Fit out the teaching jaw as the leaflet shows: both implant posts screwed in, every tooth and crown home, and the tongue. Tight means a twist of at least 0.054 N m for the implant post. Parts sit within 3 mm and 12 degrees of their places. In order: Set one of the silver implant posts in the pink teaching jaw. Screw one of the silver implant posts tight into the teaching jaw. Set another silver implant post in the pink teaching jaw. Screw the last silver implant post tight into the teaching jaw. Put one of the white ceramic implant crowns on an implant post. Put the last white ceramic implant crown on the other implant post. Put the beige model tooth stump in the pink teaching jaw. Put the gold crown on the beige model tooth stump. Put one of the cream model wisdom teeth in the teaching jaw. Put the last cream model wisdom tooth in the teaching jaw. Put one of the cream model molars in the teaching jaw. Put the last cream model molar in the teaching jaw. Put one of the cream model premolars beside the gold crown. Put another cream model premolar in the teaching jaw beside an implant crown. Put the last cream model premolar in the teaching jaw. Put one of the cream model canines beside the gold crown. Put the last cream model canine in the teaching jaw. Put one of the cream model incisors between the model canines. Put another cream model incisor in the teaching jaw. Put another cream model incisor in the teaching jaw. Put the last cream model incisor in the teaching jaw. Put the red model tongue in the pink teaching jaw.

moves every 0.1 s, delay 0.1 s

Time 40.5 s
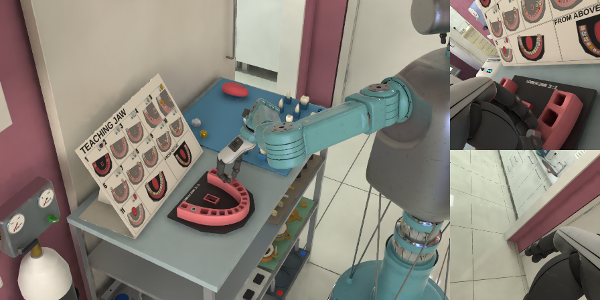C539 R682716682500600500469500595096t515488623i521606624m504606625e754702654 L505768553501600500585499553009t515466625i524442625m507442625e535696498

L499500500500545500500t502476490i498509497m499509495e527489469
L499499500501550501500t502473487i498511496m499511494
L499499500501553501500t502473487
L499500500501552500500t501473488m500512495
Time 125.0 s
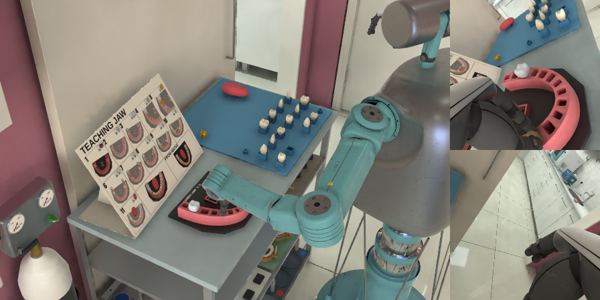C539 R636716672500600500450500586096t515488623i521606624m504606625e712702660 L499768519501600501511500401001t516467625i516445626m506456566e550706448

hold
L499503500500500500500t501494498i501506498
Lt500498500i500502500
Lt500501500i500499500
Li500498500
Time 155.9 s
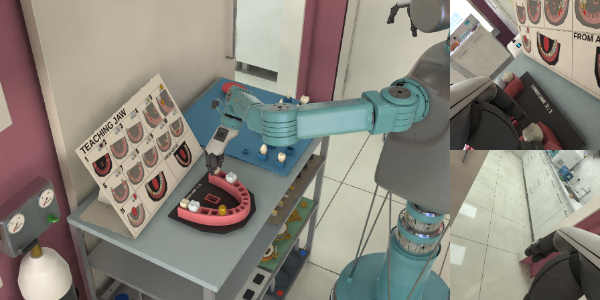C539 R659716693500600500449500586096t515488623i521606624m504606625e735702682 L494768562498600498551503586012t515473625i515435626m507456566e535697521

L500497500t500503500i500497500
L500486500t501508500i500492500m500500502
L500477501500501499500t501511500i500489500m500501505
L503472506501504499500t500507500i500491499m500500505
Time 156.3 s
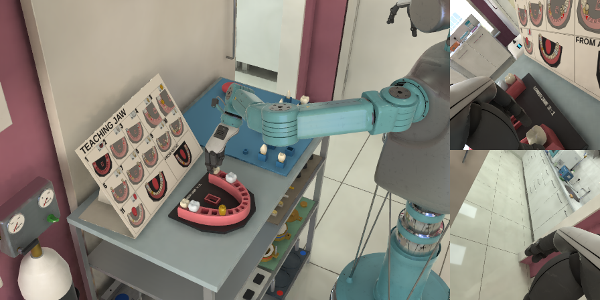C539 R658716693500600500449500586096t515488623i521606624m504606625e735702683 L494764562498600498551503586020t515478625i515429626m507456567e535697520

L507474512501508499500m500500505
L511483517501512499500t500501500e500491501
L512491520500514499500m500500502
L513497522500515500500
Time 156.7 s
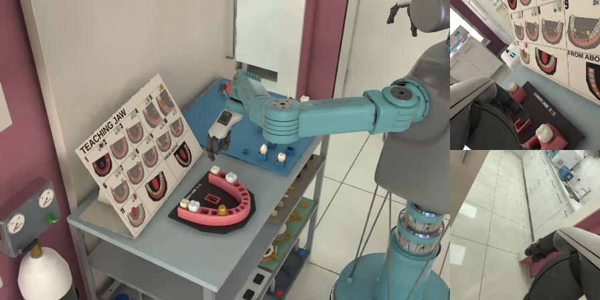C539 R658716693500600500449500586096t515488623i521606624m504606625e735702682 L497756567499600500562501578029t515484625i515422625m507456573e535693519

L514500523501515500500
L515500525501516499500
L515500526500518499500
L516500527500519500500
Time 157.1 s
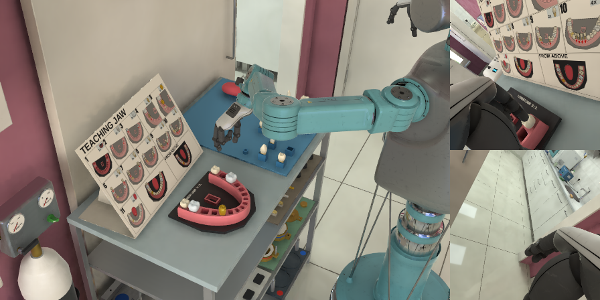C539 R658716693500600500449500586096t515488623i521606624m504606625e735702682 L504755577500600500578500562029t515484625i515422625m507456574e535693521

L517500528500519500500
L517500528500518500500e498496512
L516500528500518500500e498496513
L516500528500519500500e499497512
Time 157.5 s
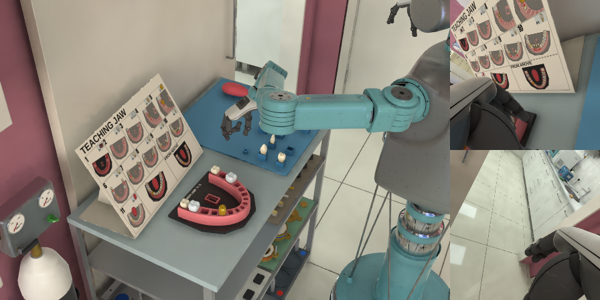C539 R658716693500600500449500586096t515488623i521606624m504606625e735702682 L511755588499600500592501538029t515484625i515422625m507456574e534692526

L517500528500519499500e499498513
L517500527501519499500e499498512
L517501527500519500500
L516500528500519500500
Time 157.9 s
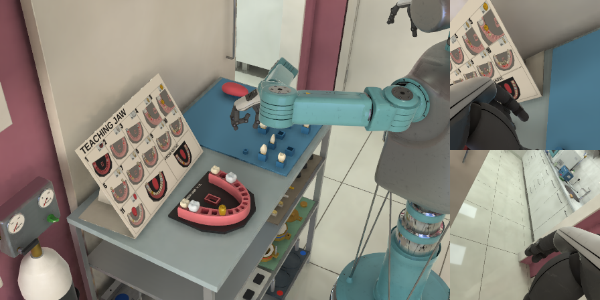C539 R659716693500600500449500586096t515488623i521606624m504606625e735702682 L518755600500600500599500511029t515484625i515422625m507456574e534691531

L516499528501518500500
L516500528501518500500
L516501528500519500500
L516502527500518500500e500497513
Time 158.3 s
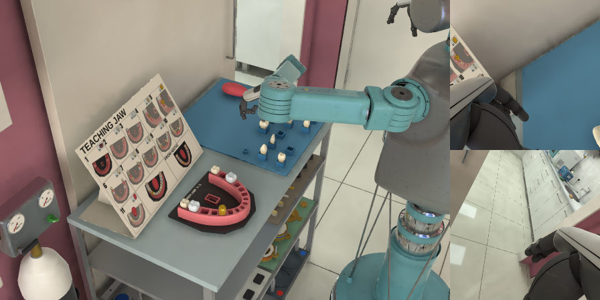C539 R659716693500600500449500586096t515488623i521606624m504606625e735702683 L525755612499600500599501484029t515484625i515422625m507456574e533691537

L516503526500517499500e501496515
L515507525500517499500
L514512524500516500500
L511518517501512500500
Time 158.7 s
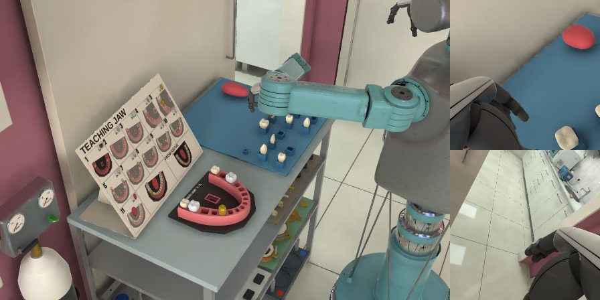C539 R659716693500600500449500586096t515488623i521606624m504606625e735702682 L532757622500600499591500460029t515484625i515422625m507456574e534690544

L506520510501507500500
L503514504
L501505501500501500500
hold
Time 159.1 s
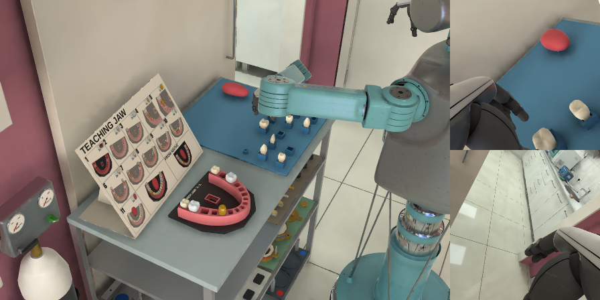C539 R658716693500600500449500586096t515488623i521606624m504606625e735702682 L535764626500600500587500451029t515484625i515422625m507456574e534694547

hold
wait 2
L499506500t500494500i500505500
L498513500501500500500
L499517500i500505500
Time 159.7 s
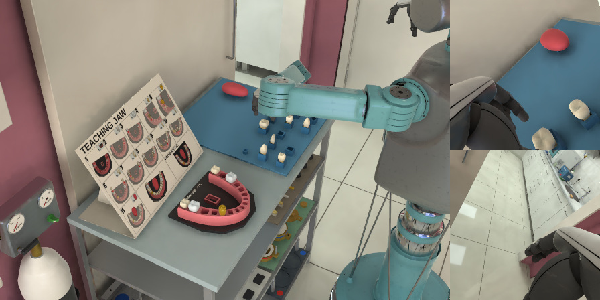C539 R659716693500600500449500586096t515488623i521606624m504606625e735702682 L535765626500600500587500451028t515483625i515423625m507456574e534695547

L500515500t500495500i500505500
L500510500t500496500
L500505500t500495500i500504500
L500502500t500495500i500504500
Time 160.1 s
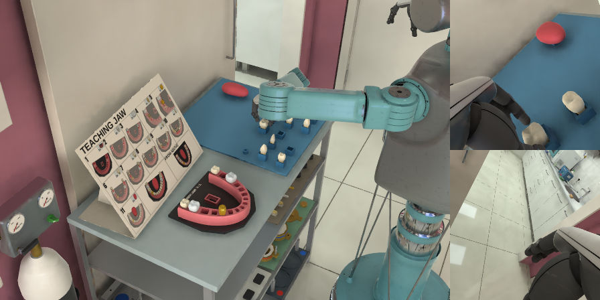C539 R658716693500600500449500586096t515488623i521606624m504606625e735702682 L534771626500600500587500451018t515476625i515430625m507456574e534698548

Lt500495500i500504500
Lt500499500i500501500
Lt500495498i500504499m500500499
Lt500494498i501505499m500500497
Lt500492498i501507498
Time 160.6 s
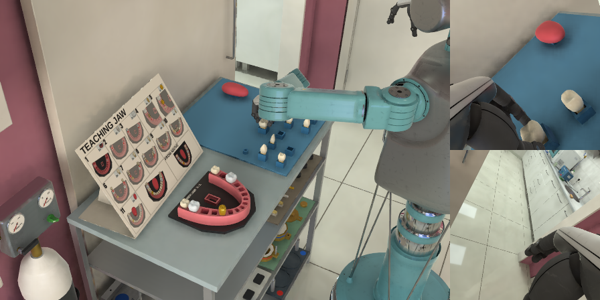C539 R658716693500600500449500586096t515488623i521606624m504606625e735702682 L534771626500600500587500451014t515474625i515432625m507456573e534698548

L500498500t500493499i501507499m500500497
L500489500m500500497e500492500
L500476499m500500497e499485495
L498464495500502500500m500500497e499480488
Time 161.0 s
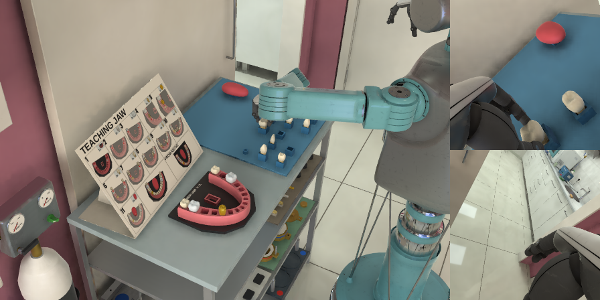C539 R658716693500600500449500586096t515488623i521606624m504606625e735702682 L534769626500600500587500451013t515473624i515432626m507456570e534697548

L495458488500504500500
L489465474500509500500m500499498
L483478460499514500500
L480490452499517499500
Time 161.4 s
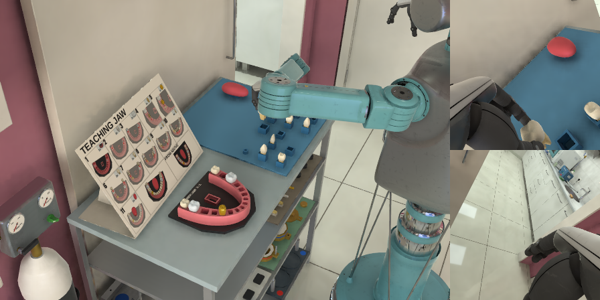C539 R659716694500600500449500586096t515488623i521606624m504606625e735702682 L532754621499600501584501445013t515473625i515432626m507456566e534690537

L479496450500517499500
L479499450500517500500
L479500450500518500500
L479500450500518500500
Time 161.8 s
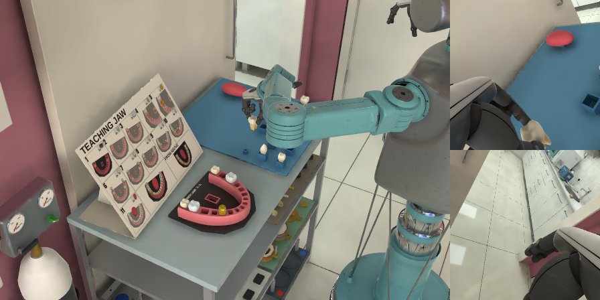C539 R658716693500600500449500586096t515488623i521606624m504606625e735702682 L523751601500600500568500427014t515473625i515432626m507455566e538692510

L478500450500518500500
L478500450500518500500
L479500450500518500500
L479500450499518501500
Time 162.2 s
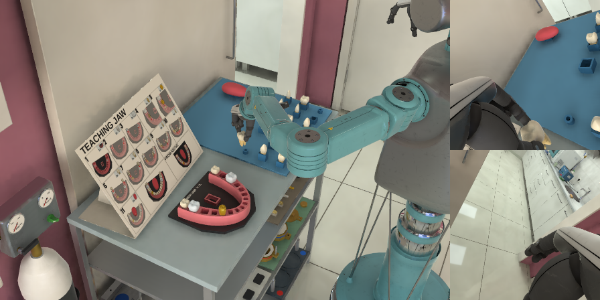C539 R658716693500600500449500586096t515488623i521606624m504606625e735702682 L513751580500600501547501412014t515473625i515432626m507455566e549696490

L479501450499518501500e516508485
L479501450500518500500e511508491
L479500450500518500500e505506496
L479499450499519500500
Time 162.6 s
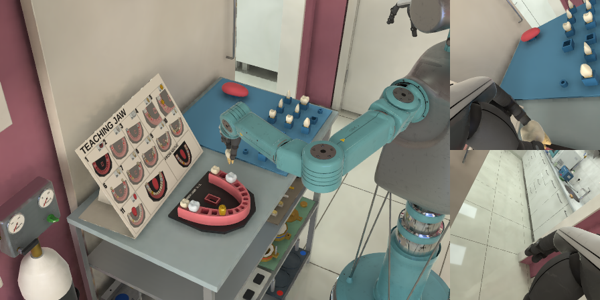C539 R658716693500600500449500586096t515488623i521606624m504606625e735702683 L504752559500600501523501403014t515473625i515432626m507455566e555699482

L479501450499519500500
L479501451499518500500
L479501452499517500500
L482500458499515501500t502494498
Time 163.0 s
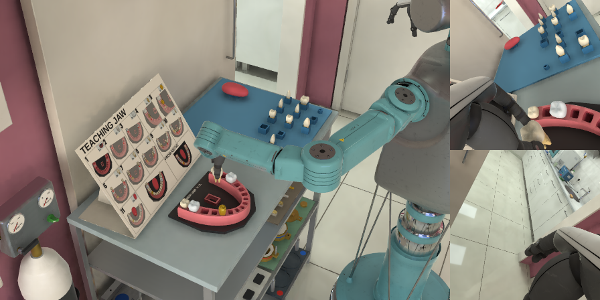C539 R658716693500600500449500586096t515488623i521606624m504606625e735702682 L494751537500600501497501400014t515473625i515432626m507455566e554699484

L485501466499513501500
L489503474499510500500
L491505482498508500500
L495504490
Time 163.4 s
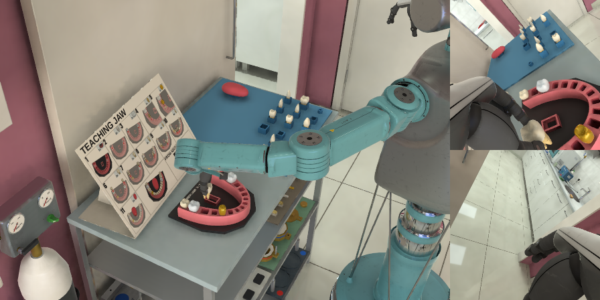C539 R658716693500600500449500586096t515488623i521606624m504606625e735702682 L488752522500600502479502402014t516473624i515433626m507455566e548696491

hold
hold
hold
L500504499505501498500t499494499
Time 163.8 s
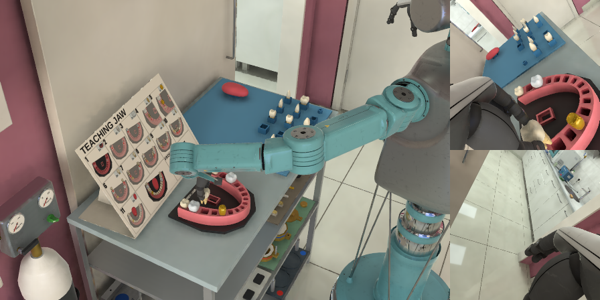C539 R659716693500600500449500586096t515488623i521606624m504606625e735702682 L486753520500600500475500403014t516473624i515433626m507455566e546696494

L500508497510502497500
L499515497508502498500
L499521499
L500522500
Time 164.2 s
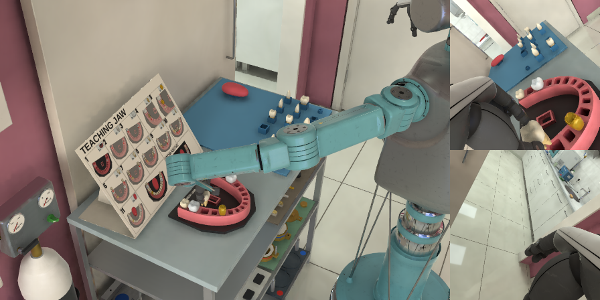C539 R658716693500600500449500586096t515488623i521606624m504606625e735702682 L486756519503599510473510404014t515473624i515433626m507455566e543697499

L500520500
L500517500
L500514500
L500510500
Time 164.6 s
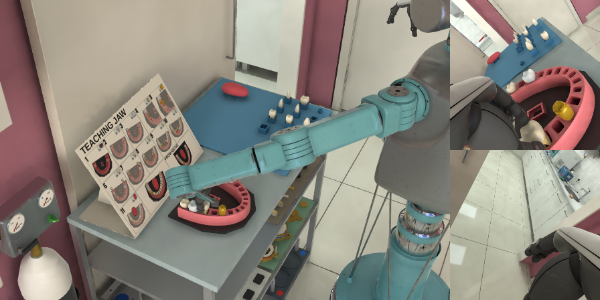C539 R658716693500600500449500586096t515488623i521606624m504606625e735702682 L486765519503599510473510404014t515473624i515433626m507455566e541702503

L500507500
L500504500
hold
hold
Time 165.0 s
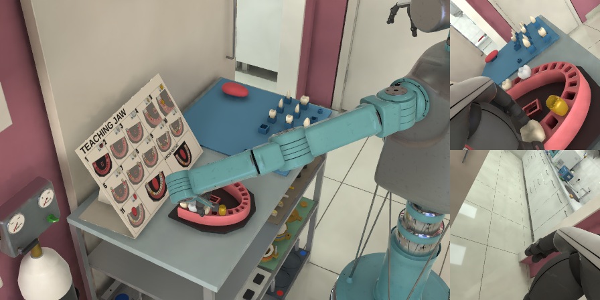C539 R659716693500600500449500586096t515488623i521606624m504606625e735702682 L487768519503599510473510404014t515473624i515433626m507455566e540704505

Lt500495500i500505499
L500502500t500498500i500502500
Lt500501500i500499500
Li500499500
L499500500t500502500i500498500
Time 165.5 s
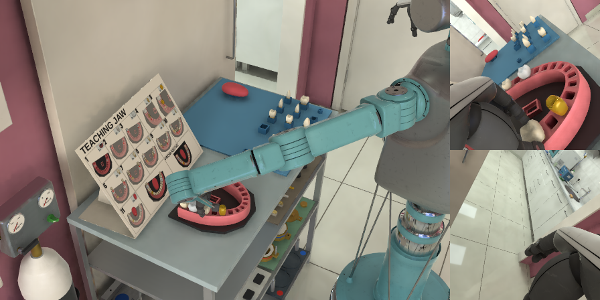C539 R659716693500600500449500586096t515488623i521606624m504606625e735702682 L487768519503599510473510404015t515474625i515432626m507455566e540704505

L500497500t500503500i500498500
L500487500499500500500t500506500i500494500m500500501
L501476502498499501500t500508500i500492500m500501505e510485477
L505471509497497501500e519484466
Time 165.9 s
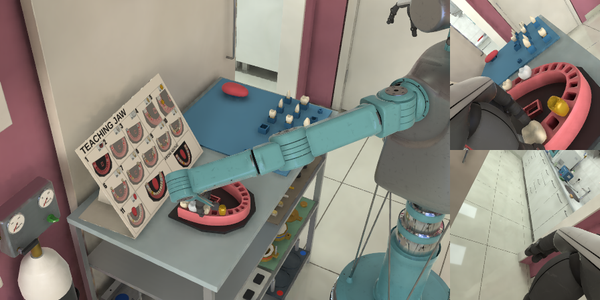C539 R658716693500600500449500586096t515488623i521606624m504606625e735702682 L486766519503600509473510404020t515477625i515428626m507455566e541702504

L510473518496495501500t500504500m499500505
L516482528496493501500m499500504
L520492536497491501500i500500499
L525498542497490500500
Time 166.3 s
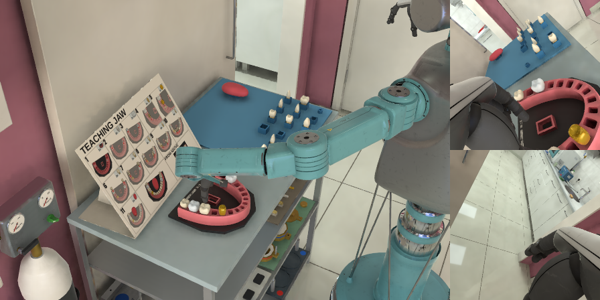C539 R659716693500600500449500586096t515488623i521606624m504606625e735702682 L490756526501600504479504402029t515483625i515422626m506456572e549697489

L528500547497488500500m500500501
L529500549499487500500
L529500549500487499500
L529501549501488499500
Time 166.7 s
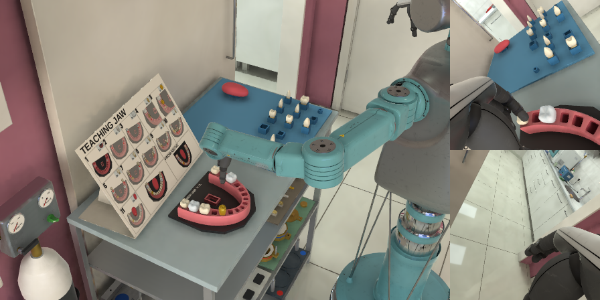C539 R659716693500600500449500586096t515488623i521606624m504606625e735702682 L501755544499600499496499400029t515483625i515422625m506456574e555696482

L529501549501488499500
L529500549501487500500
L529500549501487500500
L529500549501487499500
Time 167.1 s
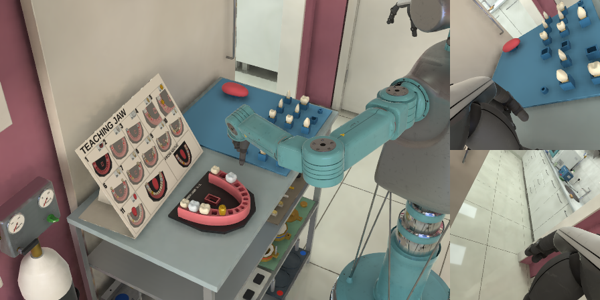C539 R658716693500600500449500586096t515488623i521606624m504606625e735702682 L514755565499600499514499401029t515483625i515422625m506456574e555695483

L528500549501487499500
L527500549500487500500
L527500548500487500500
L527500548501486500500e474503542
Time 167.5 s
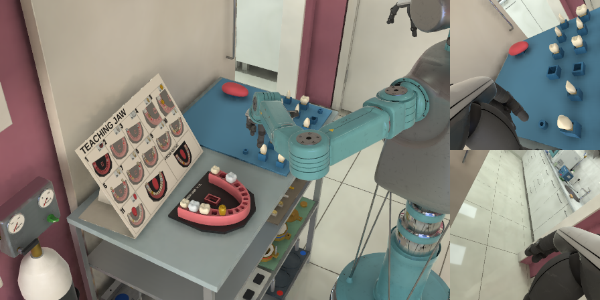C539 R658716693500600500449500586096t515488623i521606624m504606625e735702682 L526755585500600499532499405029t515483625i515422625m506456574e547697492

L528500548501486500500e475504548
L527499549500487500500e476504554
L528501549500487500500
L527500549500487500500
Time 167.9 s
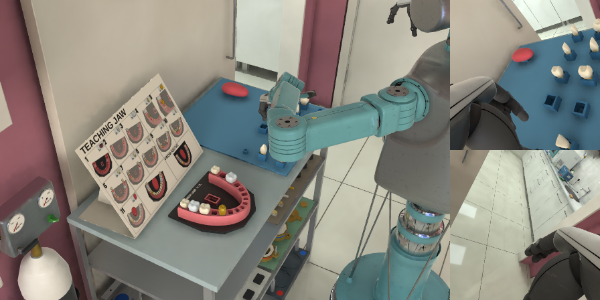C539 R658716693500600500449500586096t515488623i521606624m504606625e735702682 L539755605500600499549499413029t515483625i515422625m506456574e537699512

L528500549501487500500
L528500548501487500500
L528500548500487500500e505504570
L528500548500487500500e512503570
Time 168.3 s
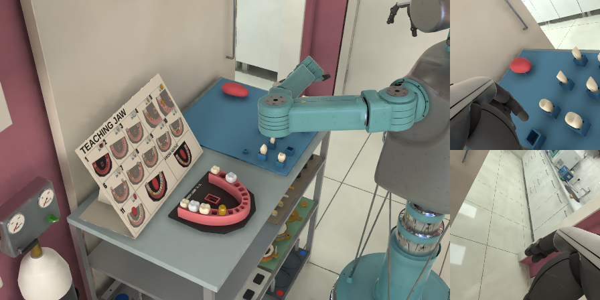C539 R658716693500600500449500586096t515488623i521606624m504606625e735702683 L551755626500600500565500424029t515483625i515422625m506456574e534702541

L529500549500487501500e518502568
L529500548500488500500e524503564
L528501547500488500500e529503559
L526507544501488500500e532506552
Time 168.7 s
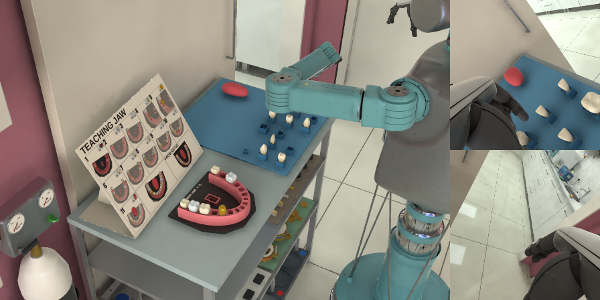C539 R658716693500600500449500586096t515488623i521606624m504606625e735702682 L563755646500600499578499438029t515483625i515422625m506456574e542703569

L523513540501490501500
L516519527500493501500
L508521514
L502515505501499500500
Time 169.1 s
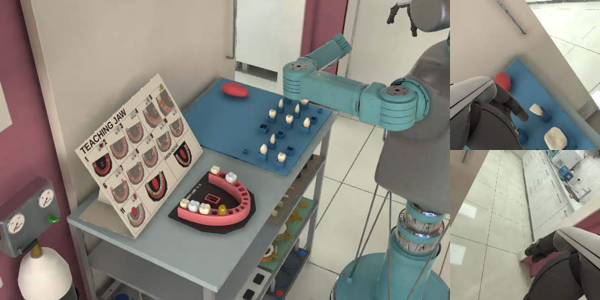C539 R659716694500600500449500586096t515488623i521606624m504606625e735702682 L573760662500600499587500450029t515483625i515422625m506456574e555707588

hold
L500501500
hold
L500501499t500497500i500502501
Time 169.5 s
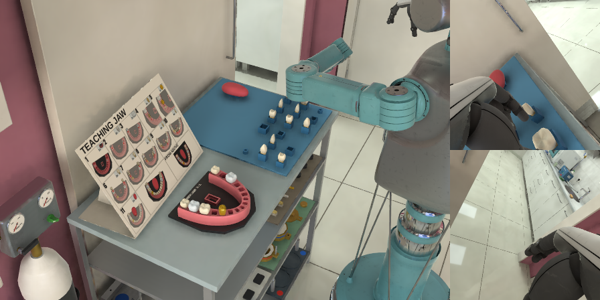C539 R658716693500600500449500586096t515488623i521606624m504606625e735702682 L574764663500600500587500451029t515483625i515422625m506456574e557709589

L500506500t500495500i500504501
L500513500t500495500i500505500
L500516500500499500500t500495500i500506500
L500515500t500495500i500506500
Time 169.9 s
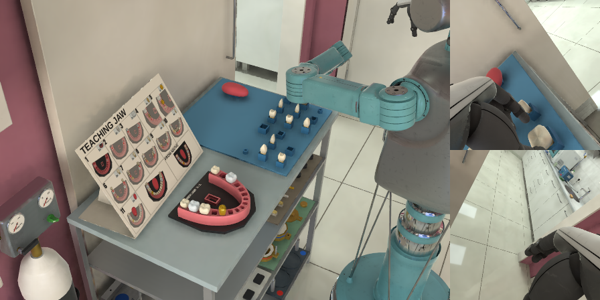C539 R658716693500600500449500586096t515488623i521606624m504606625e735702682 L574768663500600500587500451023t515479625i515426626m506456574e557711588

L500510500t500496500i500506500
L500505500t500495500i500507500
L500502500t500495500i500507500
L500501500t500499499i500502499
